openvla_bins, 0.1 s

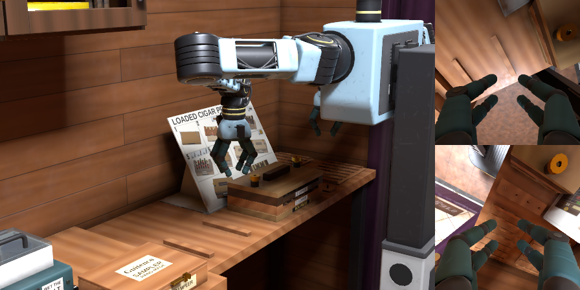R 350 -46 1940, 1 97 25, -99 -2 13, 30, tips 19 -23 131, 19 23 131, -19 23 131, -19 -23 131. L 42 61 1546, 0 97 25, 91 -11 40, 30, tips 18 23 131, 19 -23 131, -19 -23 131, -19 23 131. Base. Camera 617, -1 -97 -25

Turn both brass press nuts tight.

done
